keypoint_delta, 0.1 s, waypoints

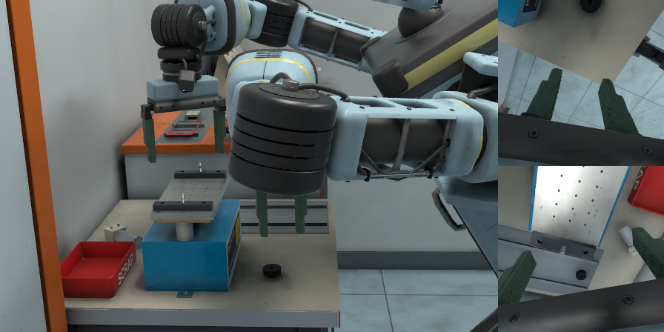R -117 305 1182, -1 100 0, -92 0 -40, 110. L 35 375 991, 0 100 1, 99 0 13, 43. Base. Camera 1290, -1 27 96, 100 4 0

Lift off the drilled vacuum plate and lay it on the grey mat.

R508501457510500448489500549 L502500491501500487500500512 B499500500
